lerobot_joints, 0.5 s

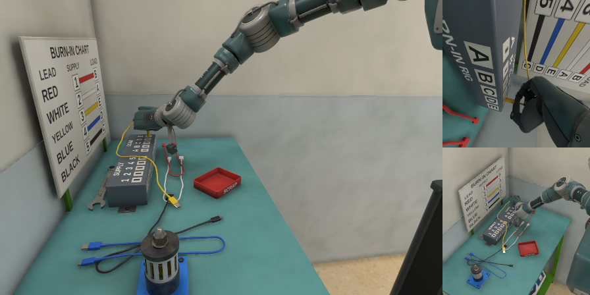R joints 66 46 -116 58 4 -57 64, 617 -538 906, 1 -88 -47, 100 -3 7, 0, tips 18 41 106, 20 50 107, 7 45 62, -10 43 55, -22 42 51. Torso joints 847. Base. Camera 526 333 1194, -18 -90 -39, -98 18 4
{"j1.pos": 65.6, "j2.pos": 45.6, "j3.pos": -116.4, "j4.pos": 57.7, "j5.pos": 3.6, "j6.pos": -57.1, "j7.pos": 63.8, "grip.pos": 0, "thumb_x.pos": 18.1, "thumb_y.pos": 40.8, "thumb_z.pos": 105.7, "index_x.pos": 20.0, "index_y.pos": 49.7, "index_z.pos": 106.7, "middle_x.pos": 6.9, "middle_y.pos": 44.7, "middle_z.pos": 62.3, "ring_x.pos": -10.2, "ring_y.pos": 43.2, "ring_z.pos": 55.4, "little_x.pos": -21.8, "little_y.pos": 41.9, "little_z.pos": 50.6, "t1.pos": 846.6, "forward.pos": 0.0, "left.pos": 0.0, "turn_left.pos": 0.0}

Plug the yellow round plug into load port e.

{"j1.pos": 64.7, "j2.pos": 44.9, "j3.pos": -116.2, "j4.pos": 56.7, "j5.pos": 3.5, "j6.pos": -56.6, "j7.pos": 64.3, "grip.pos": 0, "thumb_x.pos": 19.1, "thumb_y.pos": 51.8, "thumb_z.pos": 98.6, "index_x.pos": 22.0, "index_y.pos": 38.7, "index_z.pos": 99.6, "middle_x.pos": 6.9, "middle_y.pos": 44.7, "middle_z.pos": 62.2, "ring_x.pos": -10.5, "ring_y.pos": 42.7, "ring_z.pos": 55.5, "little_x.pos": -21.2, "little_y.pos": 41.4, "little_z.pos": 51.0, "t1.pos": 846.4, "forward.pos": 0.1, "left.pos": 0.2, "turn_left.pos": 0.0}
